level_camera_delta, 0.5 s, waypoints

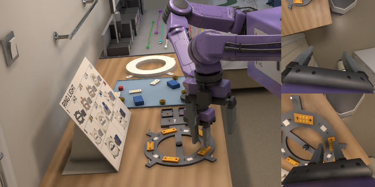R 110 822 1373, 0 100 0, 81 0 -59, 33. L 114 587 1053, 0 100 0, 88 0 -48, 94. Base. Camera 868, -5 41 91, 99 12 0

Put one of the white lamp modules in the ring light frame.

R395489676499476500503 L500500501500500500500 B500500500
